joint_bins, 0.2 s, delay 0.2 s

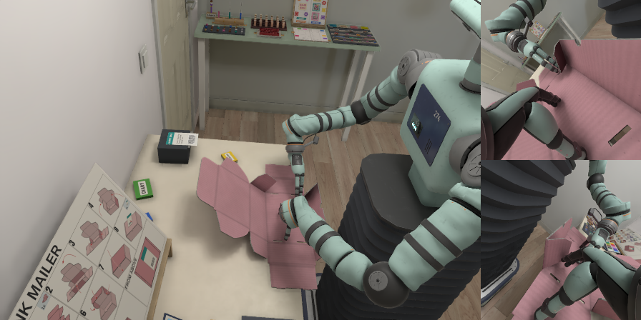R joints 11 33 -25 102 99 -94 -32, 327 -153 32, -9 5 -99, 0 100 5, 81, tips 13 -11 103, 17 90 104, 4 89 105. L joints 37 31 -60 92 78 -56 -21, 379 16 13, 7 -2 -100, -5 100 -3, 81, tips 13 10 103, 18 -89 104, 4 -89 105. Torso joints 334. Base. Camera 540 779 907, 0 -77 -64, -100 -4 6

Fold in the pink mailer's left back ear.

136 135 131 141 136 122 145 255 128 128 128 128 128 128 128 128 128 128 128 128 129 128 128 129 225 128 128 128 128 128 128 128 128 128 127 128 128 128
